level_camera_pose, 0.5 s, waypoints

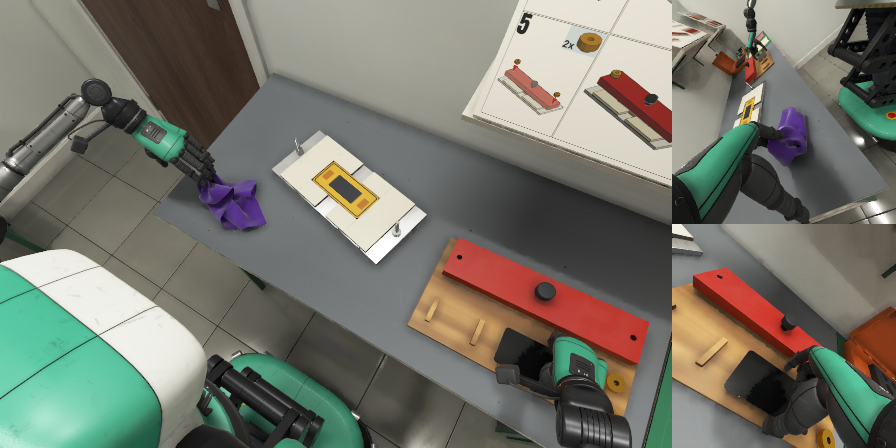R 291 750 81, 0 100 0, 51 0 86, 54, tips 15 0 125, 15 94 126, 6 44 74, -10 40 66, -21 39 59. L -414 702 496, 3 100 3, -89 1 45, 96, tips 15 12 123, 22 -106 124, 4 -106 125, -13 -107 122, -28 -105 102. Base. Camera 783, -9 89 44, 100 10 0
R573688270500600500551500586054t500500500i500500500m500500500r500500500l500500500 L396675374503600503411501545096t500500500i500500500m500500500r500500500l500500500 B500500500

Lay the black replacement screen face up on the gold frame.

R573691270500600500551500586038t500504501i500494500m500500499r500500499l500500499 Lt500500501
